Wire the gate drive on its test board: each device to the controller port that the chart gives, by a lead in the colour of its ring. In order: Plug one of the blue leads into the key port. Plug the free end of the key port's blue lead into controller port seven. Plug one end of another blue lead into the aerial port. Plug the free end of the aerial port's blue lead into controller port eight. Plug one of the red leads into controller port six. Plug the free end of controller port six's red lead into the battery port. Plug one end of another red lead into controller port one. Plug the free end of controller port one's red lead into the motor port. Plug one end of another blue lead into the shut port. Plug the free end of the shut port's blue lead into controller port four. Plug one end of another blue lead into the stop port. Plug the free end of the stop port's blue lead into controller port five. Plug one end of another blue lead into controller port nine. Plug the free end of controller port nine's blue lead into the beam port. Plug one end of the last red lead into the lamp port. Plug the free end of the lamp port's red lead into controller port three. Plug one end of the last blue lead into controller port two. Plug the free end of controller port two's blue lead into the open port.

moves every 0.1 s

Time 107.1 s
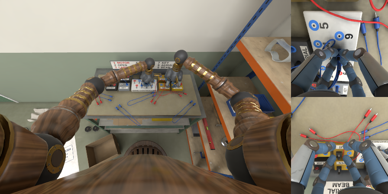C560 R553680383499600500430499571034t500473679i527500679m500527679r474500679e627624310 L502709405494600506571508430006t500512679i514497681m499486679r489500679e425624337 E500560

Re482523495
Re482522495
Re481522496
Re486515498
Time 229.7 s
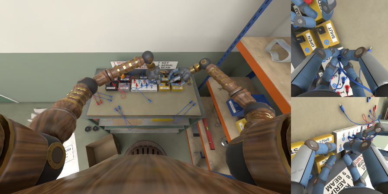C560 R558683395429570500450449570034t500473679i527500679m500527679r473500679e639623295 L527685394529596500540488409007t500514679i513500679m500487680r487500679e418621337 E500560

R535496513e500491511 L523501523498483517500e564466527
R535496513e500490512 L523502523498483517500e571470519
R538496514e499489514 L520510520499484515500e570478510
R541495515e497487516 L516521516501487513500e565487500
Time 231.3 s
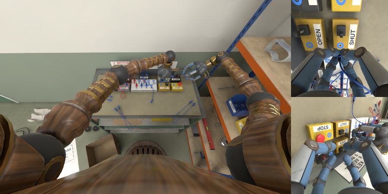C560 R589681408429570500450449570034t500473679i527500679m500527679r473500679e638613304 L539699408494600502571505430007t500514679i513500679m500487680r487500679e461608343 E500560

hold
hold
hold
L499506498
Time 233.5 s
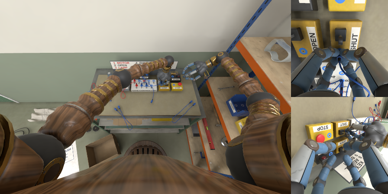C560 R589681408429570500450449570034t500473679i527500679m500527679r473500679e639613304 L539709408494600502571505430006t500513678i513500679m500487679r487500679e466612341 E500560

L498511498
L498512498
L498513498
hold
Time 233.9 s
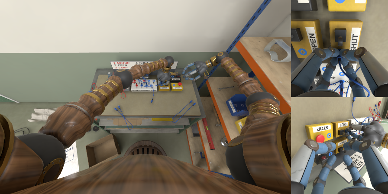C560 R590681409429570501450449570034t500473679i527500679m500527679r473500679e639614306 L539711409494600502571505430006t500513678i513500678m500487679r487500679e467612341 E500560

hold
L498506498
L498501498
L498499498
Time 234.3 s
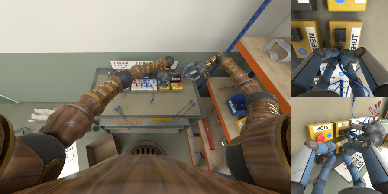C560 R589681409429570500450449570034t500473679i527500679m500527679r473500679e638613305 L539710409494600501571505430006t500513678i513500678m500487679r487500679e467612341 E500560

L498498498
hold
hold
hold
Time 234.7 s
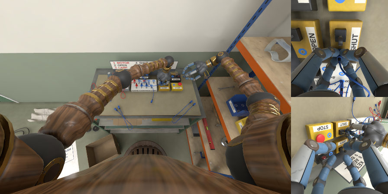C560 R589681408429570500450449570034t500473679i527500679m500527679r473500679e639613304 L539710408494600501571505430006t500513678i513500679m500487679r487500679e465612340 E500560

L499498498
hold
Re491509506
Re486517504
Re484519504
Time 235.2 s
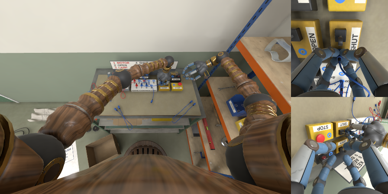C560 R589681408429570500450449570034t500473679i527500679m500527679r473500679e637617303 L539710408494600501571505430006t500513678i513500679m500487679r487500679e465612340 E500560

Re484518505
Re483517505 Le508495500
Re482515506
Re482514507
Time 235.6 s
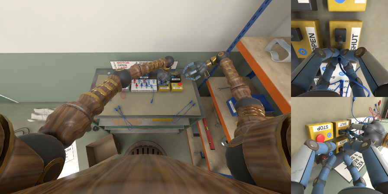C560 R589681408429570500450449570034t500473679i527500679m500527679r473500679e630626303 L539710408494600502571505430006t500513678i513500679m500487679r487500679e465612341 E500560

Re482514507
Re482512508
Re482510508
Re482509509
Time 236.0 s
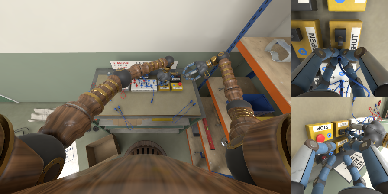C560 R590681408429570500450449570034t500473679i527500679m500527679r473500679e623632303 L539710408494600502571505430006t500513678i513500679m500487679r487500679e465612341 E500560

Re482509509
Re485506509
hold
hold
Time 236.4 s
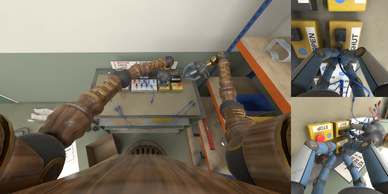C560 R589681408429570500450449570034t500473679i527500679m500527679r473500679e618636304 L539710408494600502571505430006t500513678i513500679m500487679r487500679e466612341 E500560

hold
Lt500471478i458500465m500543463r542500464
L498499498t500488489i478500481m500523480r522500481
Lt500513498i509500496m500491495r491500496
L499499498t500523501i525500501m500475500r475500501
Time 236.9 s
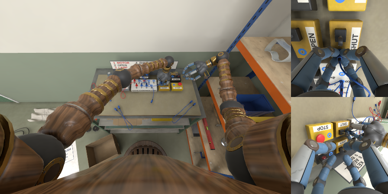C560 R589681408429570500450449570034t500473679i527500679m500527679r473500679e618636304 L539711408494600501571505430010t500515676i514500676m500486676r486500676e466612340 E500560

Lt500527502i528500502m500471502r472500502
L498496498t500517503i521500504m500478504
L498493498t500505501i508500501m500492501r492500501
L499487498i501500501m500500501r499500501
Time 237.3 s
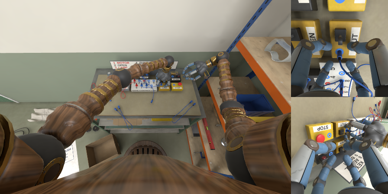C560 R589681408429570500450449570034t500473679i527500679m500527679r473500679e618636305 L539709408494600502571505430061t500540679i540500679m500460679r460500678e465611341 E500560

L500470498i499500500
L499453498499502499500m500501500
L491446496497509494500r501500500e471484514
R497498498 L479450492494517490500e455491511
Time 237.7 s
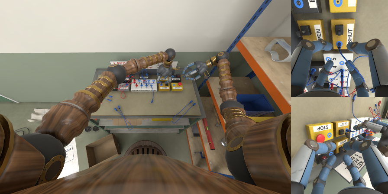C560 R589681408429570500450449570034t500473679i527500679m500527679r473500679e618636305 L538692407498600501567502425058t500539679i539500679m500461679r461500679e455607345 E500560

R492499495501500499500 L464467489494520487500e444508503
R487499493501499498500 L453485486494521486500
R481499489503497497500 L447494485495522485500
R470500483505494495500 L446495485496523484500
